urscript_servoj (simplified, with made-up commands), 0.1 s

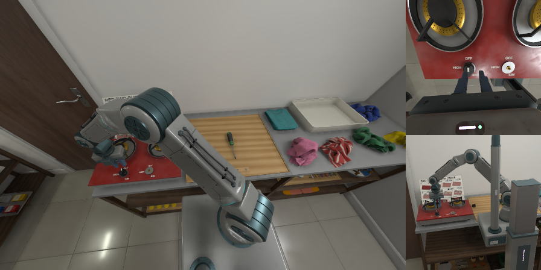R joints -53 42 13 85 -11 54 64, 336 516 160, 0 0 -100, 10 -100 0, 26. Torso joints 553. Base. Camera -2 144 759, 63 -6 -78, -9 -100 0
servoj([-0.9262, 0.7406, 0.2334, 1.4833, -0.1914, 0.9362, 1.1181])
rq_move(195)
set_torso([0.553])
set_base([0.000, 0.000, 0.0000])

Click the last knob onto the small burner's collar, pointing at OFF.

servoj([-0.8197, 0.6761, 0.2767, 1.5673, -0.2112, 0.9246, 0.9109])
set_base([0.000, 0.000, -0.0004])
